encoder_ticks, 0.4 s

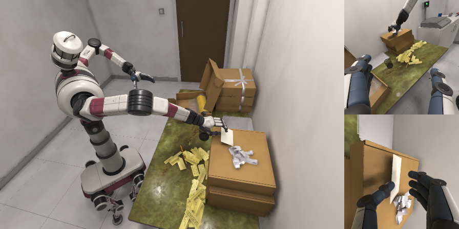R joints 123 50 15 87 -150 -30 117, 669 -564 324, 72 -37 -58, 52 -27 81, 30, tips 0 -25 145, 23 23 146, 0 24 147, -23 23 147. L joints 115 51 46 120 26 -18 -48, 467 47 418, 18 -92 -34, -96 -8 -28, 126, tips 0 76 145, 23 -74 147, 0 -74 147, -23 -74 147. Torso joints 333. Camera 106 -1087 1078, 34 69 -64, 86 -51 -9
3444,2612,2222,3042,341,1706,3376,30,0,-25,145,23,23,146,0,24,147,-23,23,147,3360,2633,2569,3414,2342,1848,1502,126,0,76,145,23,-74,147,0,-74,147,-23,-74,147,333

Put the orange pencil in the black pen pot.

3656,2512,2027,3170,629,1784,3232,34,0,-26,145,23,25,146,0,25,147,-23,25,147,3357,2632,2570,3413,2342,1848,1500,126,0,76,145,23,-74,147,0,-74,147,-23,-74,147,334
